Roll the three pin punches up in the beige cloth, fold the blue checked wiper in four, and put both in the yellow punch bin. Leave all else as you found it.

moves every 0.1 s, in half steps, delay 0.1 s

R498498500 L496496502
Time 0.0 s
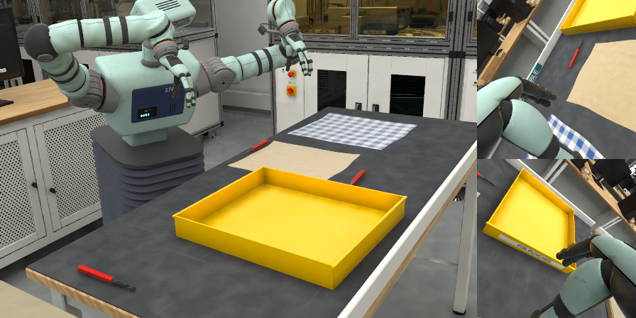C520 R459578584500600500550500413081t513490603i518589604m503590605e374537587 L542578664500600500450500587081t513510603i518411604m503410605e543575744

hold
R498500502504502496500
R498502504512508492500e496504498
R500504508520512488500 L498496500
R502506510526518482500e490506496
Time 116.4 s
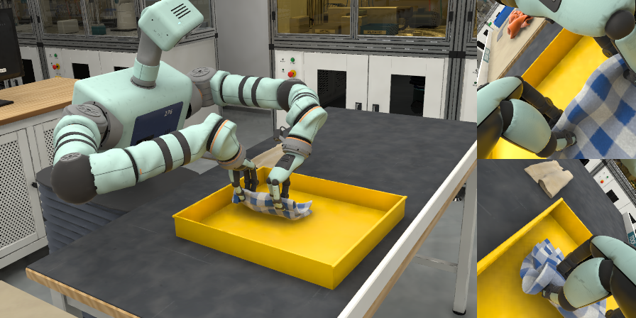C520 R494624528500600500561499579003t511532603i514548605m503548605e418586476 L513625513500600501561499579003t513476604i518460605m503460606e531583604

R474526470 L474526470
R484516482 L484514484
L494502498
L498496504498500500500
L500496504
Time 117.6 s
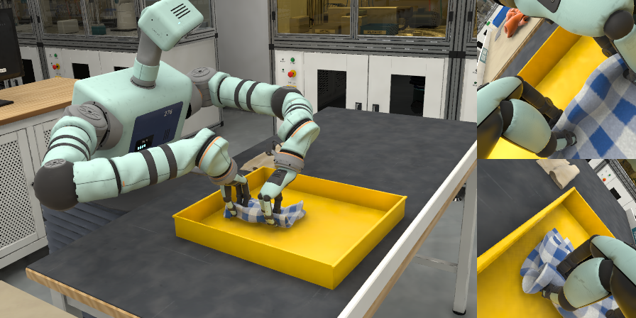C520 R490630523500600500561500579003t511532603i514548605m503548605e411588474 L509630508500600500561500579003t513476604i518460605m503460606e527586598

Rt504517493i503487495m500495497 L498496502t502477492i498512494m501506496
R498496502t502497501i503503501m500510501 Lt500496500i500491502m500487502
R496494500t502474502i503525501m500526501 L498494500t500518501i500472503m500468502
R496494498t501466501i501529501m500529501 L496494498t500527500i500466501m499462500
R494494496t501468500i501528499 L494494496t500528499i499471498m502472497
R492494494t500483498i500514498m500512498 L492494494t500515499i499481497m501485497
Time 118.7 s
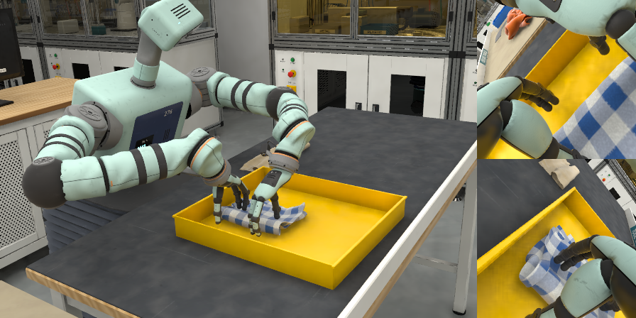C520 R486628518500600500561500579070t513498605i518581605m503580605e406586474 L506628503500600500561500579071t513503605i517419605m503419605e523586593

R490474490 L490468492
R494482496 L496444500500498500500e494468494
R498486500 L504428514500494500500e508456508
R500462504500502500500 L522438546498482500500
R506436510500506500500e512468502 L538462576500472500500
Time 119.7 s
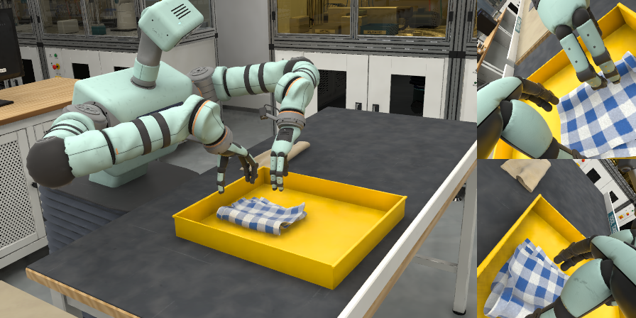C520 R492613524500600500577501563070t513498605i518581605m503581605e409577474 L518612527500600499528500596071t513503605i517419605m503419605e538571618

R536496544500534498500 L546498594502464500500
R536496544500534498500 L548498594502464502500e508480594
R538496544500536498500 L548498594502464502500
R538496544500536498500 L546498592502464500500
R536498542500534500500 L546500592502462500500
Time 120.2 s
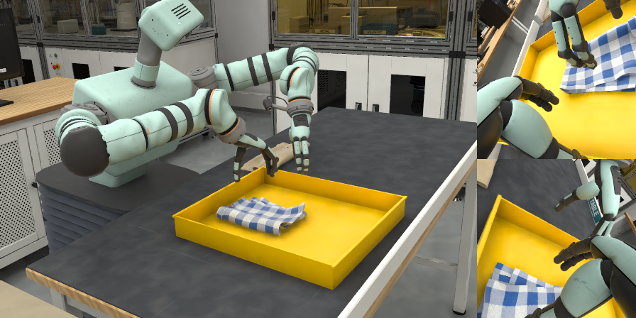C520 R502612535500600500594500534070t513498605i518581605m503581605e424574478 L530612552500600499494501600071t513503605i517419605m503419605e541565646

R536498542500534500500 L546498592502462500500
R536498542500536498500 L546498592502464500500
R536498544500536498500 L546498592502464500500
R536496542500536498500 L546498592502462500500
R536496542500534498500 L546498592502462500500
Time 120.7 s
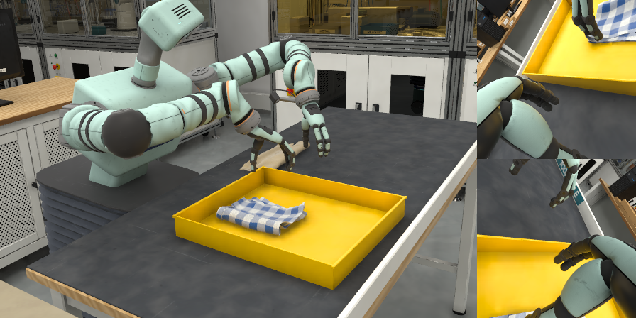C520 R513613547500600500600500502070t513498605i518581605m503581605e441569487 L543612577500600499460501591071t513503605i517419605m503419605e536563671

R536496542500534500500 L546498592502462500500
R536496542500536500500 L546498590502464500500
R536496542500536498500 L546496590500464500500
R536496540500534498500 L546496590502462500500
R534496540498534498500 L544496588502464498500
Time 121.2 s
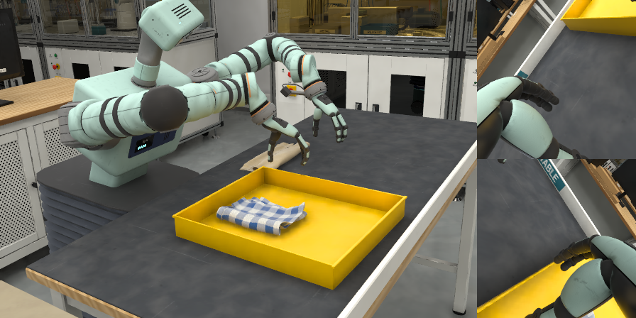C520 R524613558500600500595500468070t513498605i518581605m503581605e457562503 L556613602500600499430500572071t513503605i517419605m503419605e524562690

R534498540500534498500 L538498578502468498500
R530496536500530498500 L530496564502474500500
R516496520500518500500 L516496536502484500500
L504496510
hold
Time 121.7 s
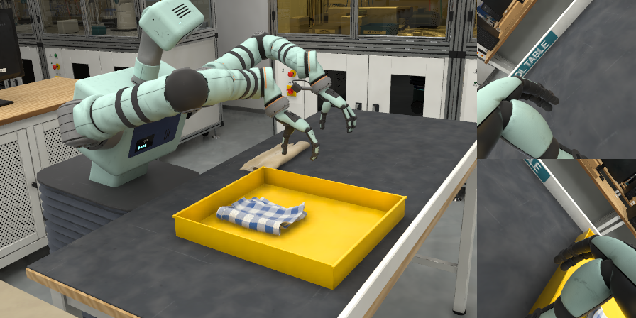C520 R531612567499600500584500446070t513498605i518581605m503581605e466558520 L565613619500600500416500554071t513503605i517419605m503419605e515561700

R496498498500500498500
hold
R498496502
hold
hold
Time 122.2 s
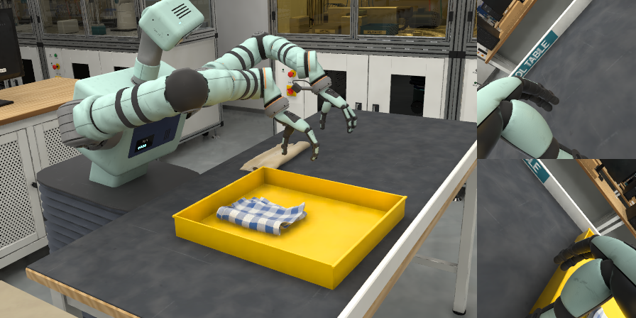C520 R531613567500600500584500446070t513498605i518581605m503581605e466558520 L565613619500600500416500554071t513503605i517419605m503419605e515561699

R496496498 L496496496
R496496496
hold
hold
hold
B496501500
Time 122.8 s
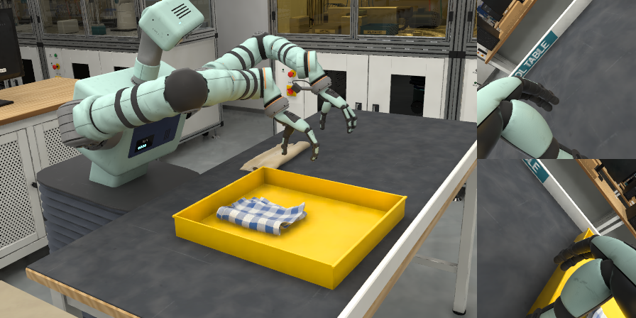C520 R531612566500600500584500446070t513498605i518581605m503581605e466558520 L564613618500600500416500554071t513503605i517419605m503419605e515561699

B485503500
B471506500
B458510500
B450512500
B448512500
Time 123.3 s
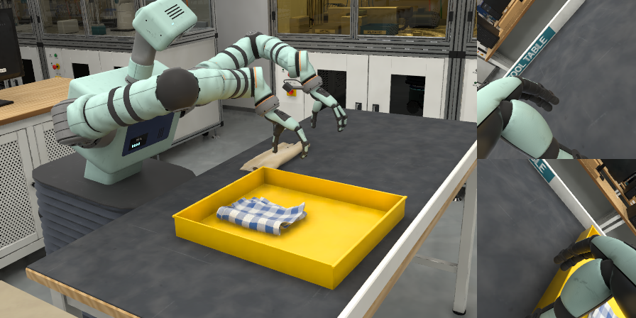C520 R524613575500600500584500446070t513498605i518581605m503581605e458557529 L557613626500600501416500554071t513503605i517419605m503419605e507561709

L500498496 B452511500
B461509500
B475506500
B490502500
hold
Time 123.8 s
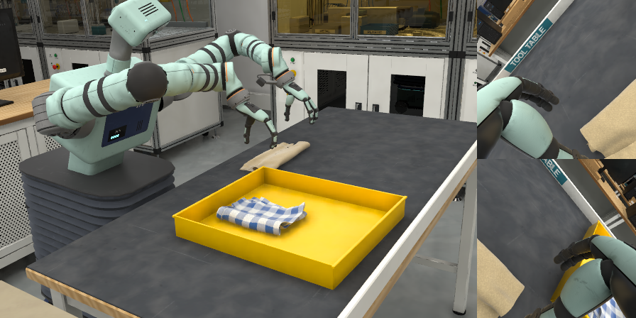C520 R507612593501600500584499446070t513498605i518581605m503581605e443558545 L540612645500600500416500554071t513503605i517419605m503419605e492561725

hold
hold
hold
hold
hold
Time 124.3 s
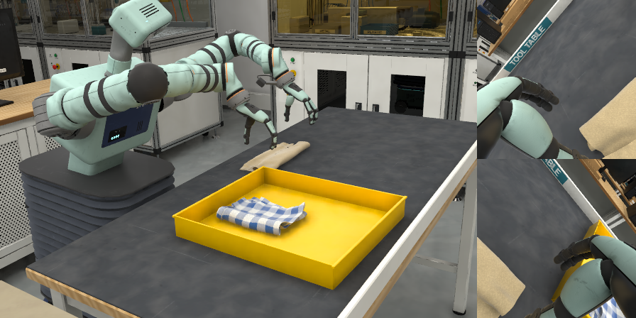C520 R507612593500600500584500446070t513498605i518581605m503581605e442558546 L541612644500600500416500554071t513503605i517419605m503419605e491561726

hold
hold
hold
R504520516 L490520494
R514550530 L486548488
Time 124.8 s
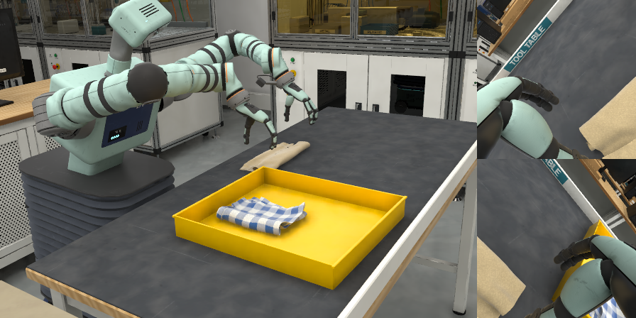C520 R508612593500600500584500446070t513498605i518581605m503581605e442558546 L541613644500600500416500554071t513503605i517419605m503419605e492561725

R516572528 L490570488
R510578520 L494578492
R502562510 L494562496
R496538504 L494538500
R494516500 L496514500
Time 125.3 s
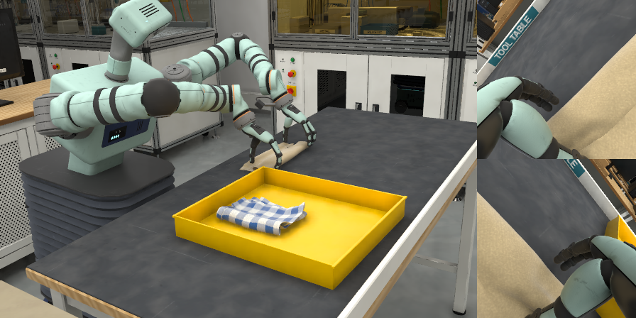C520 R511630599500600500584500446070t513498605i518581605m503581605e448569552 L539630642500600500416499554071t513503605i517419605m503419605e496564722

R496502500
hold
L498498500
Rt500502500i500498500m500498500 Lt500497500i500503500m500503500
Rt500504500i500496500m500495500 Lt500495500i500505500m500505500
Ri500496500 Li500505500
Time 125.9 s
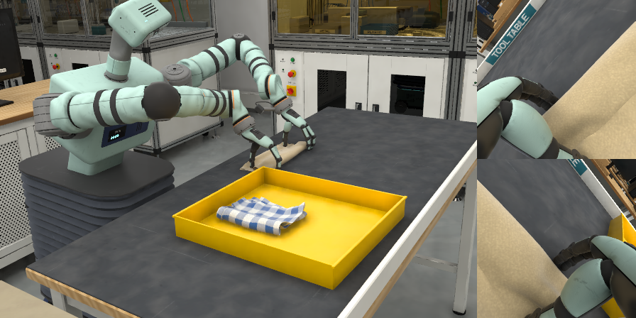C520 R511633599500600500584500446069t513498605i518580605m503581605e448570552 L539633642500600500416500554069t513501605i517421605m503419605e497564722

Rt500505500i500496500 Lt500495500i500505500m500505500
Rt500505500i500496500m500495500 Lt500495500i500505500m500505500
Rt500505500i500496500m500495500 Lt500495500i500505500m500505500
Rt500505500i500496500m500495500 Lt500495500i500505500m500505500
Rt500505500i500496500m500495500 Lt500495500i500505500m500505500
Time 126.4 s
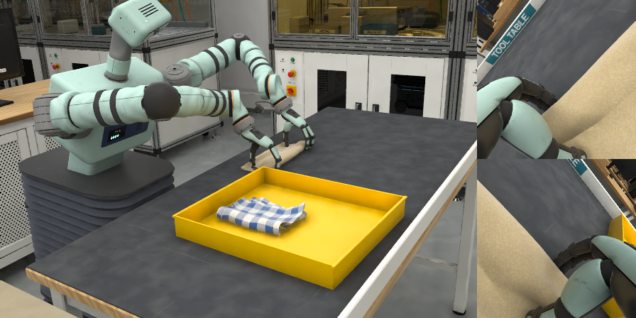C520 R511633599500600500584500446059t513503604i517573605m503575605e448570552 L539633642500600500416500554056t513496604i517429605m503426605e497564722

Rt500505500i500495500m500495500 Lt500495500i500505500m500505500
Rt500506500i500495500m500495500 Lt500495500i500505500m500505500
Ri500495500m500495500 Lt500495500i500505500m500505500
Rt500506500i500495500m500495500 Lt500495500i500505500m500505500
Ri500495500m500495500 Lt500495500i500505500m500505500
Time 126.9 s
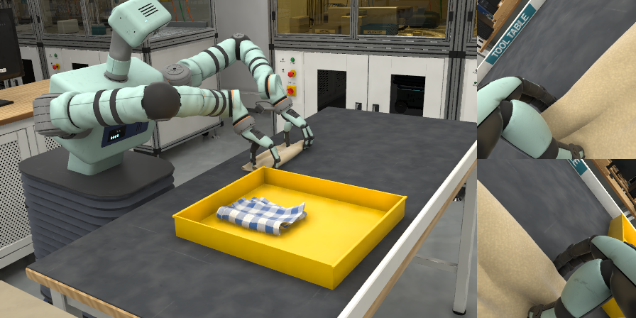C520 R511632599500600500584500446048t513507604i517567605m503569605e448570552 L539633642500600500416500554044t513491604i517436605m503433605e497564722

Rt500505500i500495500m500495500 Lt500495500i500505500m500505500
Rt500505500i500495500m500495500 Lt500495500i500505500m500505500
Rt500505500i500494500m500495500 Lt500495500i500505500m500505500
Rt500505500i500494500m500495500 Lt500495500i500505500m500505500
Rt500506500i500494500m500495500 Lt500495500i500505500m500505500
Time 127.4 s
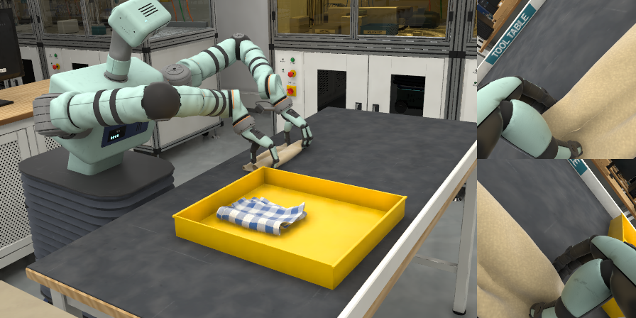C520 R511632599500600500584500446038t512510604i517560606m503561605e448570552 L538633642500600500416500554033t513487605i517443605m503440605e497564722

Ri500493500m500495500 Lt500495500i500505500m500505500
Rt500506500i500493499m500495500 Lt500494500i500506500m500505500
Rt500506500i500492499m500495500 Lt500494500i500506500m500505500
Rt500506500i500492499m500495500 Lt500493500i500506500m500505500
Rt500506500i500494500m500495500 Lt500493500i500507500m500505500
